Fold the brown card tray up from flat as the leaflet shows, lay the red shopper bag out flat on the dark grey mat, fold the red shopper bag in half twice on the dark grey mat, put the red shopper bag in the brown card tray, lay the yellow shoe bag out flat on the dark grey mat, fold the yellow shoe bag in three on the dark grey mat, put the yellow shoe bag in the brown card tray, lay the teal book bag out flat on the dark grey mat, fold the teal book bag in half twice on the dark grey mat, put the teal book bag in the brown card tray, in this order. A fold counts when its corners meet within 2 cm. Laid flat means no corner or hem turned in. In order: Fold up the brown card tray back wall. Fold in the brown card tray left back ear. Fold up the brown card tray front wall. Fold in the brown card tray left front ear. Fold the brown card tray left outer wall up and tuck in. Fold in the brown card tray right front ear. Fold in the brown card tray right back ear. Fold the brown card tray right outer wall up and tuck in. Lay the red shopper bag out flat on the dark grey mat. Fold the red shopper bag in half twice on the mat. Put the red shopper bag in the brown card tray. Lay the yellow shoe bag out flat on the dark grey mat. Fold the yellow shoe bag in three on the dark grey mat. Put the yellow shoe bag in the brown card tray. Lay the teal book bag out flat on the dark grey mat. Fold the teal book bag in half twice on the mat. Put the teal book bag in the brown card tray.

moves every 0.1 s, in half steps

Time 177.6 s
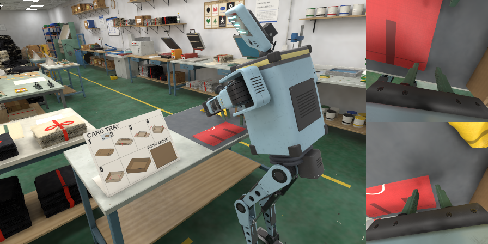C524 R572665623521593468578504562042e638605641 L596664600495600501577504564042e536613555

R497544496 L503544504498502502500
R498532498 L500532500
R500522500 L500522498
R500512502 L500512500
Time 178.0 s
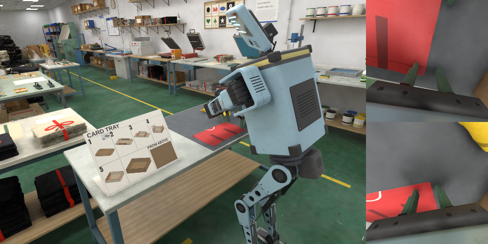C524 R572670623521593468578504562042e638608639 L596670600494600500577504564042e538616554

hold
hold
R496510499498500502496 L496506499500500500496
R493510495499500504491 L493508495498500500491
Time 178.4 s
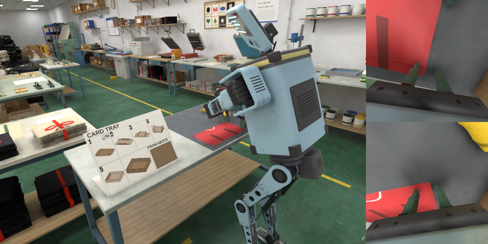C524 R572670623520592468578504562035e637608639 L596670600494600500577505563034e538616554

R488508492 L491508494
R488508490497500505490 L488508492496500503491
R485508489495500507500 L486508491495498505500
R488508490495500507490 L488508492495498507490
